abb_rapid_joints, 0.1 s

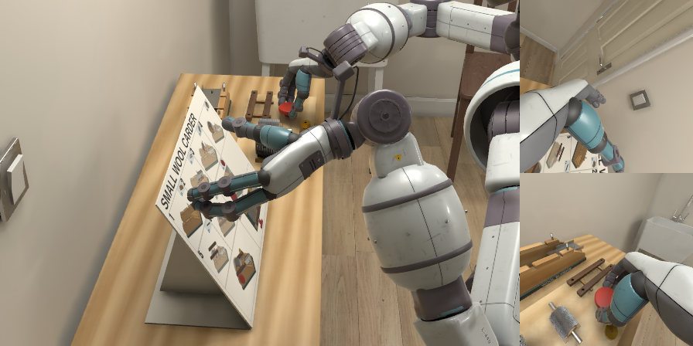R joints 114 36 -80 123 42 -106 128, 713 -40 52, 24 25 -94, 72 -69 0, 46, tips 22 23 153, 30 89 155, 5 88 155. L joints 13 57 71 140 38 -96 139, 470 671 353, 98 13 -15, 18 -92 36, 119, tips 21 13 152, 30 -130 154, 6 -130 154. Torso joints 291. Base. Camera -31 1420 923, 41 -73 -55, -87 -50 0
T_ROB_R: MoveAbsJ [113.7,36.0,-80.2,123.3,42.0,-105.9,128.0], vmax, fine, tool0;
T_ROB_R: g_MoveTo 46.0;
T_ROB_R: Set_thumb [21.7,22.5,153.3];
T_ROB_R: Set_index [29.9,89.5,154.8];
T_ROB_R: Set_middle [5.4,88.3,155.0];
T_ROB_L: MoveAbsJ [13.4,57.2,71.1,140.0,37.9,-96.0,139.2], vmax, fine, tool0;
T_ROB_L: g_MoveTo 119.0;
T_ROB_L: Set_thumb [21.3,13.5,151.9];
T_ROB_L: Set_index [29.9,-129.6,153.6];
T_ROB_L: Set_middle [5.8,-130.1,154.5];
Set_torso [290.9];
Set_base [0.0,0.0,0.0];

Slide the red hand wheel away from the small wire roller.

T_ROB_R: MoveAbsJ [113.8,38.3,-79.9,124.1,42.1,-104.5,126.6], vmax, fine, tool0;
T_ROB_R: g_MoveTo 31.2;
T_ROB_R: Set_thumb [22.7,37.9,151.2];
T_ROB_R: Set_index [29.6,80.3,153.4];
T_ROB_R: Set_middle [5.6,82.2,153.5];
T_ROB_L: MoveAbsJ [13.5,57.4,71.2,139.9,38.0,-96.1,139.2], vmax, fine, tool0;
Set_torso [289.4];
